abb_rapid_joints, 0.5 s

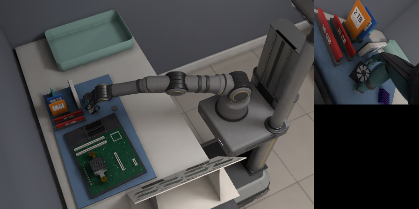R joints 17 71 -19 41 -12 45 56, 618 -324 28, -1 1 -100, 36 -93 -1, 65, tips 13 1 104, 20 78 105, 6 78 106. Torso joints 515. Base. Camera 734 699 1398, -24 -53 -81, -90 43 -2
MoveAbsJ [17.3,71.2,-19.4,40.7,-12.2,44.8,56.0], vmax, fine, tool0;
g_MoveTo 64.7;
Set_thumb [12.5,0.6,104.4];
Set_index [19.9,77.8,105.2];
Set_middle [5.6,77.9,105.6];
Set_torso [515.5];
Set_base [0.0,0.0,0.0];

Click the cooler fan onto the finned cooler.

g_MoveTo 45.7;
Set_thumb [12.7,10.6,104.4];
Set_index [19.9,68.0,105.2];
Set_middle [5.5,68.3,105.6];
